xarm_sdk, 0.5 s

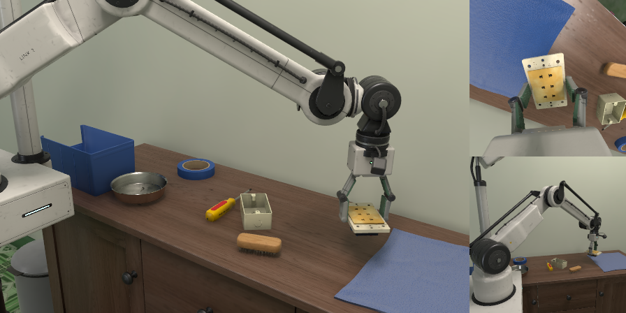R 721 482 102, 0 0 -100, -77 -64 0, 70. Base. Camera 1051 -414 576, -56 75 -35, 80 60 1
arm.set_servo_cartesian([720.9, 481.9, 101.7, 179.8, 0.0, -50.0])
arm.set_gripper_position(473)
base.move(0.0, 0.0, 0.0)

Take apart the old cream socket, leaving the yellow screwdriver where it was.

arm.set_servo_cartesian([827.6, 446.1, 77.6, 180.1, -0.1, -50.0])
arm.set_gripper_position(408)
base.move(-0.1, 0.0, 0.0)
